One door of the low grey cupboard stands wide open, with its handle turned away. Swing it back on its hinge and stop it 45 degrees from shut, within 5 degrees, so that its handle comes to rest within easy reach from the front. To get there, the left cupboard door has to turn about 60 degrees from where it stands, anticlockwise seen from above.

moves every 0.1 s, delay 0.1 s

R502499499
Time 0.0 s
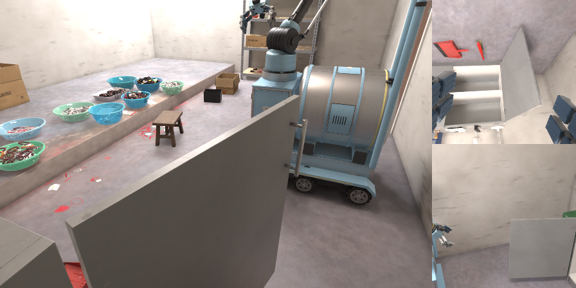C527 R545519574483571432585475453120

R501500495501499501500
R502500489502497504500
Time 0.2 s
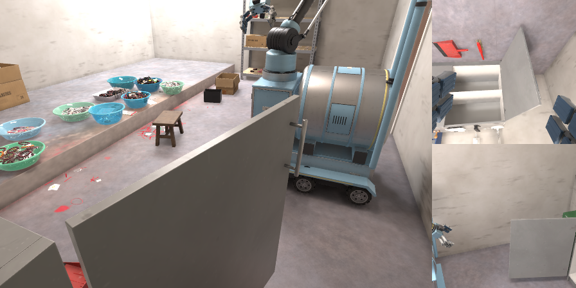C527 R545519574483571432585476453120

R502500479504493508500
R503501468506489512500
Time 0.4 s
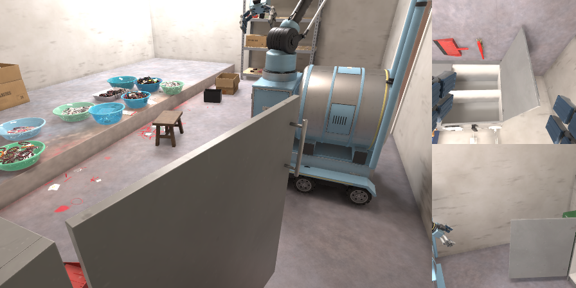C527 R545519570482572433588482457120

R503501458507485515500
R504502453508482517500
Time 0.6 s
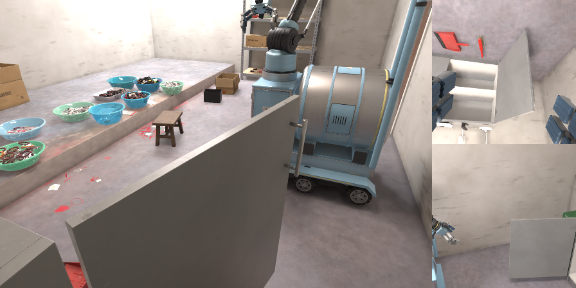C527 R545519564481573434592490463120

R504502449509481519497
R503502446510480520500
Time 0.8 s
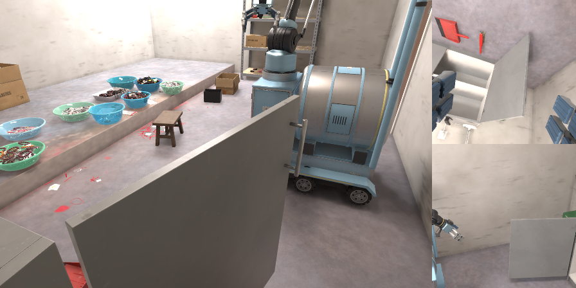C527 R546520551479575437597509479118

R503503444510478519496
R503503443510478519500
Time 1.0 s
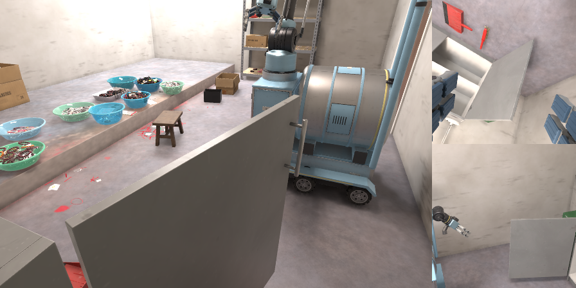C527 R546520539478576439597525496115

R503503444511478519497
R504502444511477518500
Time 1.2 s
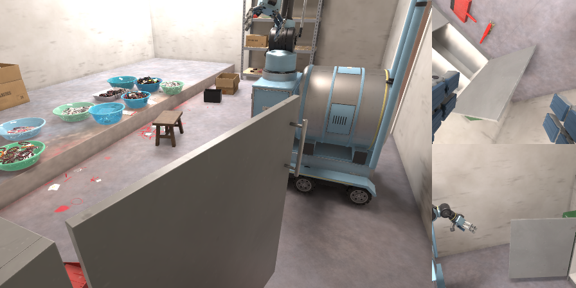C527 R546521527476578442591538514112

R503502444510477517497
R503503444510477517500
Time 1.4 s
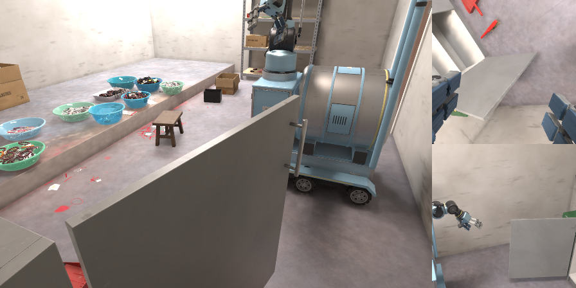C527 R547521515476579444582548532109

R503503444511477518496
R503502444511476517500
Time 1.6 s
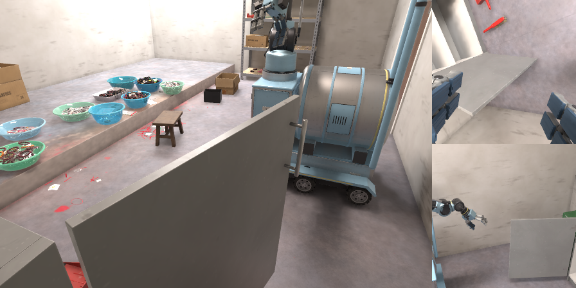C527 R547522503474580446568555549106

R503503444510476517495
R502503444510476517500
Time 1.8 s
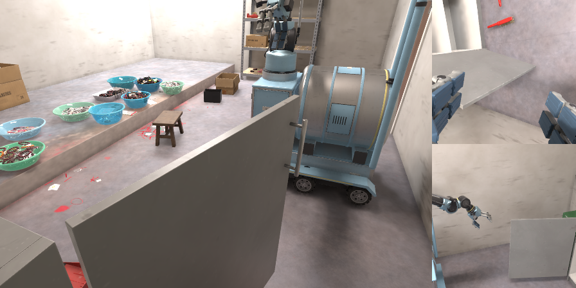C527 R547523492474581448550558564101

R503503444510476516495
R502503444511477516500
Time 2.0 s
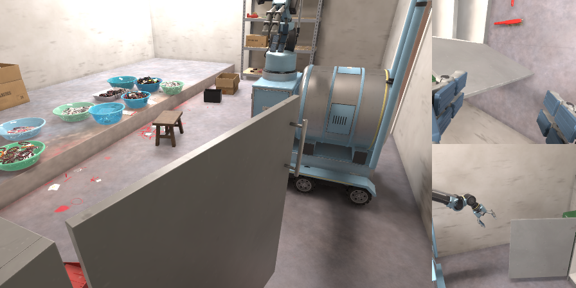C527 R547523483473582449535558574099

R502504443511476516494
R502504443510476516500
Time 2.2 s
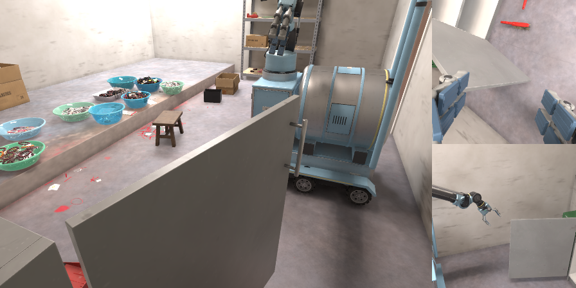C527 R548524471471583451515554583094

R502504444510476515494
R502504444511475515500
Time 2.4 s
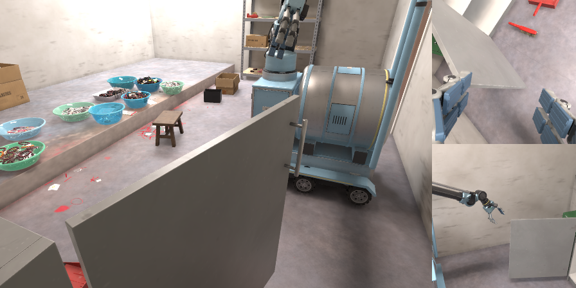C527 R548525458470583453493548588088

R501505443511475515494
R501507443510475515500
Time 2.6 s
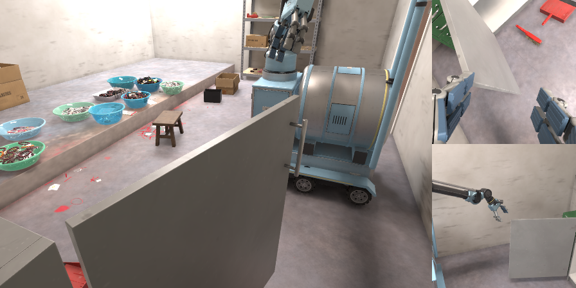C527 R548526446470584455472538588083

R501508443510475515493
R500509443510475515500
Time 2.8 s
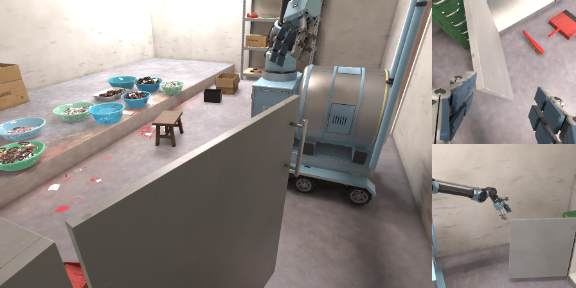C527 R548527434469584456452526584077

R499510446510477514496
R498511455508481512500
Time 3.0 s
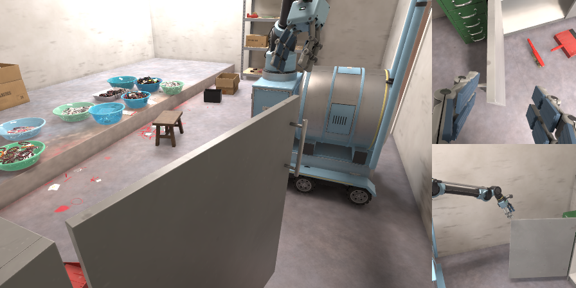C527 R547529422468584457435514575072

R497511467505487509500
R497510481503492505500
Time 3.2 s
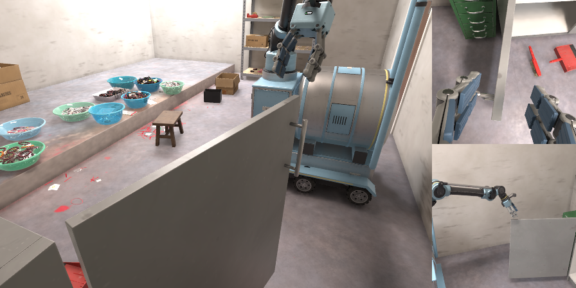C527 R546533412466584458424502566070

R499507490501496502500
R500503496
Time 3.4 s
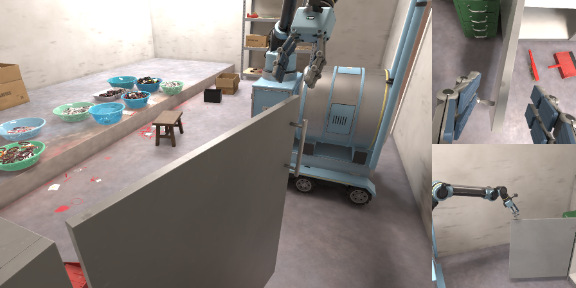C527 R546534410466584458422500563070

hold
R501499500500500500500
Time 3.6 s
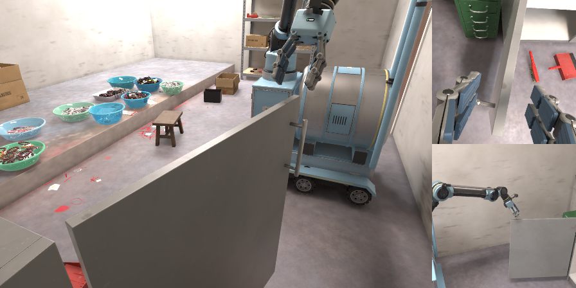C527 R546535409466584457422500563070

R501499500
R499503499
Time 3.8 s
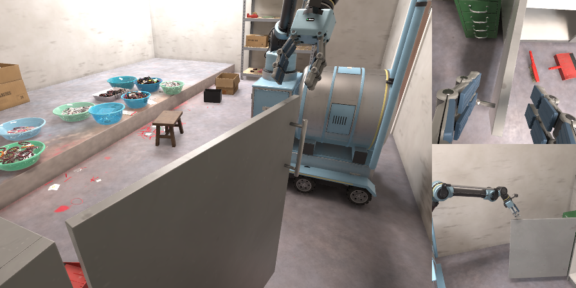C527 R546534409466584458422500563070

R496510496
R492519491500500500492
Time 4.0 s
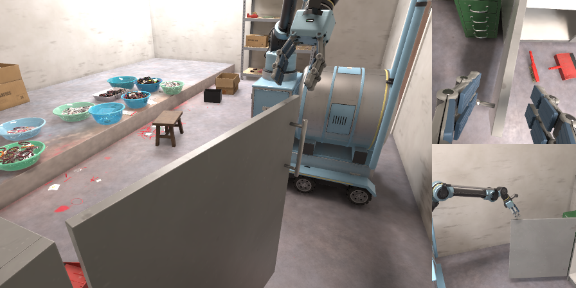C527 R545536409466584458422500563070

R488528486
R486533483500500500483
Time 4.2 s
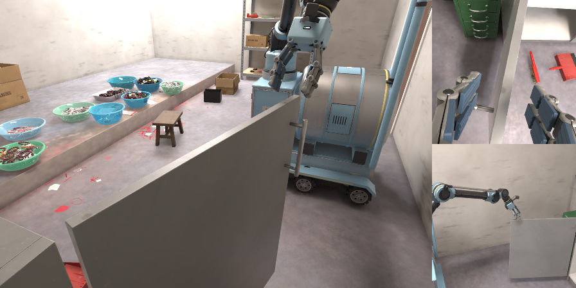C527 R542542406466584457422500563063

R487531484
R491526487500500500494
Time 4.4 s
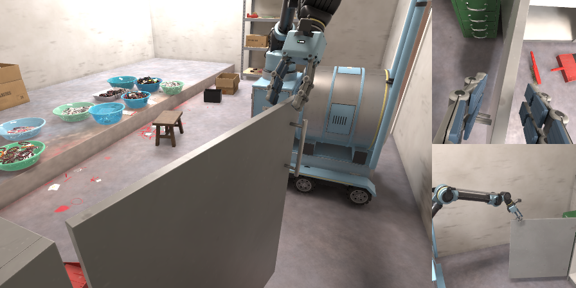C527 R539549402466584457422500563053

R494517491
R497509494
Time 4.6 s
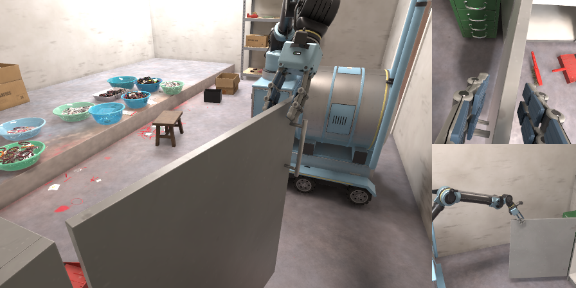C527 R538553400466584457422500563048

R499503498
R500501499
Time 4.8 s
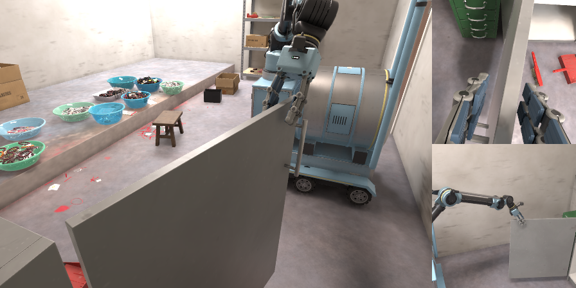C527 R537554400466584457422500563048

R501500500500500500465
hold
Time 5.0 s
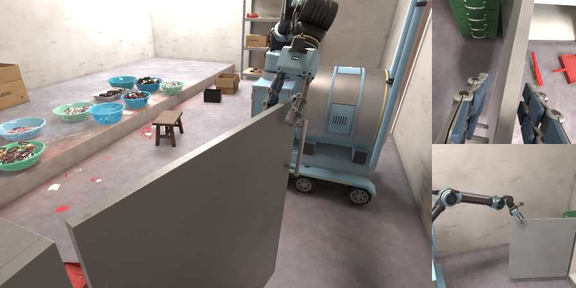C527 R537554400466584457422500563045

hold
hold
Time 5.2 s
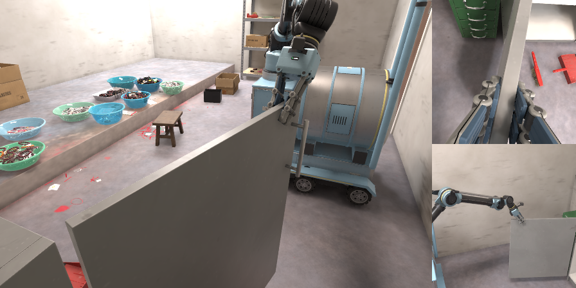C527 R537554400466584457422500563018

hold
R501499500500499501493
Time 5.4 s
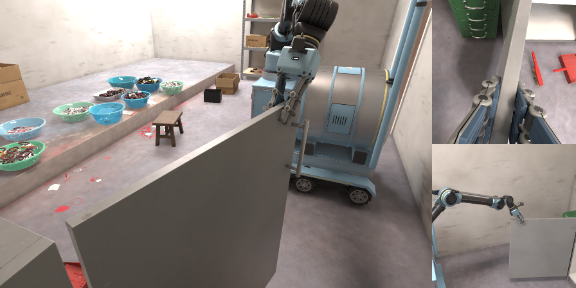C527 R537554400466584457422501563018

R501499500500499501504
hold
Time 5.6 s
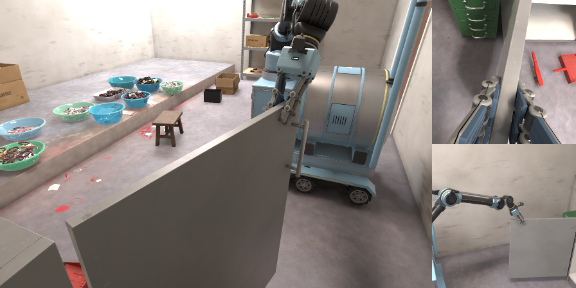C527 R537554400466584457422501563018

hold
hold
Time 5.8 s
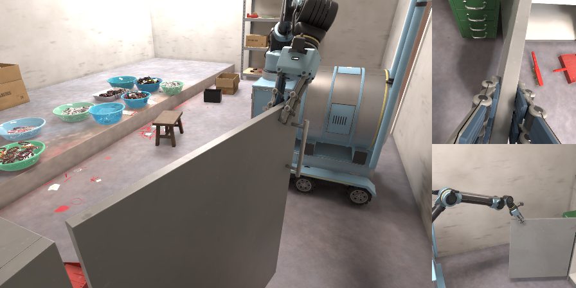C527 R537554400466584457422501563018

hold
hold
